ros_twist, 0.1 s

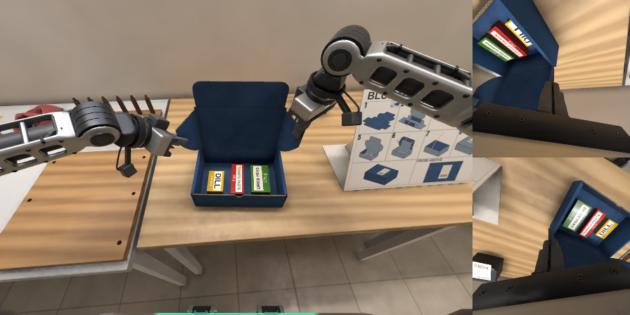R 470 -161 196, 11 9 -99, -62 78 0, 2. L 469 148 164, 51 -44 -74, 65 76 0, 2. Base. Head 0 52. Camera 115 0 541, 62 0 -79, 0 -100 0

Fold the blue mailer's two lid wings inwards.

right_twist: {linear: {x: -0.032, y: 0.026, z: -0.002}, angular: {x: -0.02, y: -0.05, z: -0.70}}
right_gripper: {position: 0.000}
left_twist: {linear: {x: -0.029, y: -0.035, z: -0.001}, angular: {x: -0.01, y: -0.04, z: 0.70}}
left_gripper: {position: 0.000}
cmd_vel: {linear: {x: 0.000, y: 0.000}, angular: {z: 0.00}}
head: {pan: 0.00, tilt: 0.00}
